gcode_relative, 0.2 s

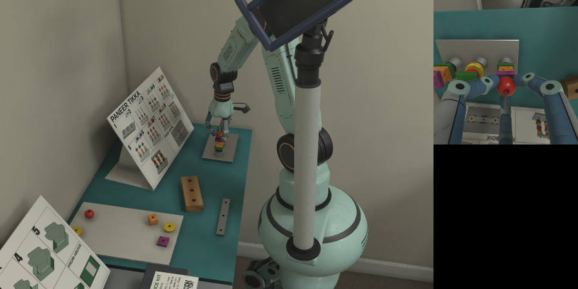R 316 -215 114, 0 0 -100, 28 96 0, 25, tips 0 -20 146, 18 10 146, -19 10 146. Base. Camera -152 996 978, 30 -76 -58, -92 -39 4

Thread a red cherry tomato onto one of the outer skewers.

G91 G1 X0.0 Y0.0 Z0.0 A0.0 B0.0 C0.0 S31.4
M100 (thumb) 0.0 -5.1 0.6
M100 (index) 5.0 2.4 0.7
M100 (middle) -5.2 2.0 0.9
